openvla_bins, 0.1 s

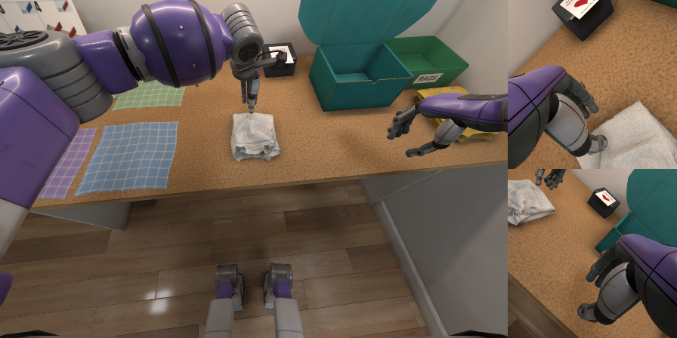R 317 -56 358, -1 46 89, -34 -84 44, 34, tips 15 23 124, 21 71 125, 4 72 125, -13 72 122. L -5 -203 533, -1 64 76, -6 76 -64, 34, tips 15 -22 124, 21 -71 125, 4 -71 125, -13 -72 121. Base. Head 0 62. Camera 443, 0 -47 -88

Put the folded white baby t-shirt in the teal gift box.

128 128 128 128 128 128 90 128 128 128 128 128 128 128 128 128 128 128 128 128 128 128 128 128 128 91 128 128 128 128 128 128 128 128 128 128 128 128 128 128 128 128 128
